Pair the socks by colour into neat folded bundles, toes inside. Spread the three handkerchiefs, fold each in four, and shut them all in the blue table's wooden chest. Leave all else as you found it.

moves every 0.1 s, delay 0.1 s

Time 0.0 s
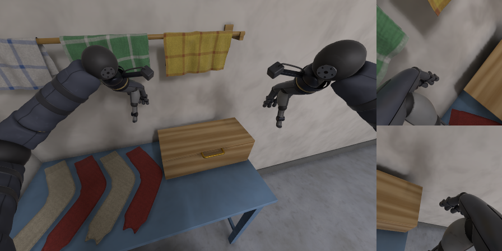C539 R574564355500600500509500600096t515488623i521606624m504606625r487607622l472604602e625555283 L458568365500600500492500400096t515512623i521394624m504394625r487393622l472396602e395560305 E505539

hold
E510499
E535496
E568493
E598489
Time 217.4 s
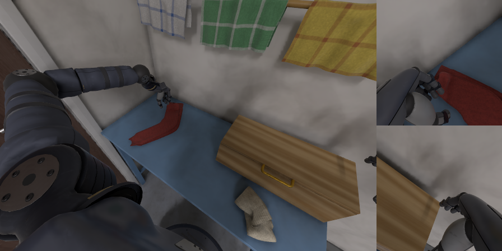C547 R621585290500600500557500582096t515488623i521606624m504606625r487607622l472604602e634561197 L470618402495600493444491418030t515476624i521431626m504431625r487430622l472428609e403548330 E535548

L487500481501505499500
L483501477501506499500m500498500
L481501475501507499500
L482502476501507499500
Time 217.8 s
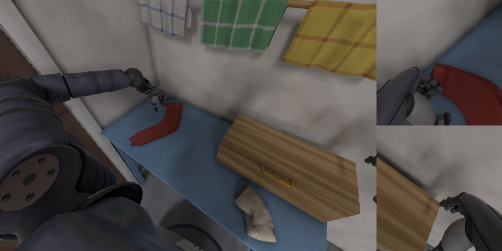C547 R621585290500600500557500582096t515488623i521606624m504606625r487607622l472604602e634561197 L464619393496600494437493423040t515480624i521426626m504426626r487426622l472424609e395550321 E535548

L482503476501507499500e483506474
L482503476501507499500e483508473
L482503476500507499500e484508472
L481503476500507499500
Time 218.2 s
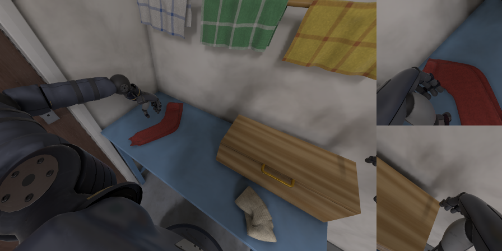C547 R621584290500600500557500582096t515488623i521606624m504606625r487607622l472604602e634560197 L456619383497600497429495430040t515481624i521426626m504425626r487425622l472424609e387552309 E535548

L481504477501507499500
L481505477501508499500
L480507476500508499500
L479509476500508498500
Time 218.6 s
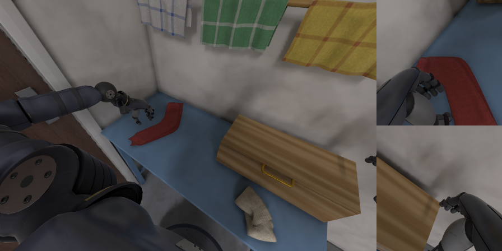C547 R621584290500600500557500582096t515488623i521606624m504606625r487607622l472604602e634560197 L448621372498600499421498439040t515481624i521426626m504425626r487425622l472424609e382554296 E535548

L479511478501508498500e493508473
L481512480501507499500e495509476
L485516483500505500500e497508482
L488518488e498504488
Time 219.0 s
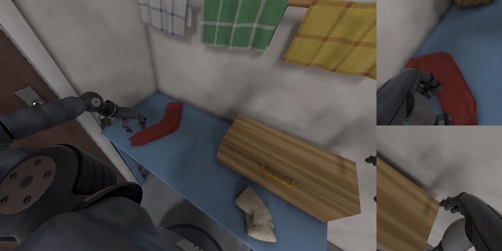C547 R621584290500600500557500582096t515488623i521606624m504606625r487607622l472604602e634560197 L439627363500600500415500448040t515481624i521426626m504425626r487425622l472424609e380558285 E535548

L492518493
L495516496
L498509498
hold
